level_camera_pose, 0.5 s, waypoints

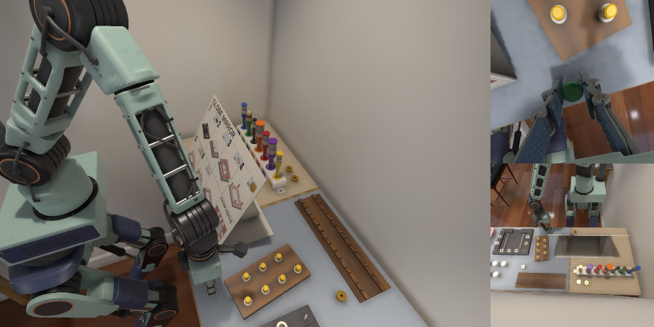R -92 674 258, 0 100 -1, 30 -1 -95, 28. Base. Camera 714, 0 70 71, 100 0 0
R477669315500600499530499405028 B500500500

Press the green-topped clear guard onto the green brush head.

R477667315500600499530499405016
